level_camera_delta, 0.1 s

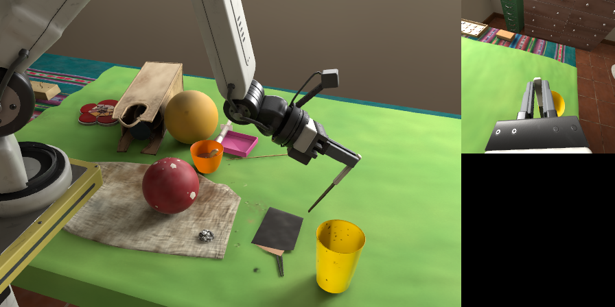R 187 430 630, 88 45 -16, -6 -23 -97, 12. Camera 660, 0 56 83, 100 0 0

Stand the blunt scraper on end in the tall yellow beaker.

R510490476506511486488
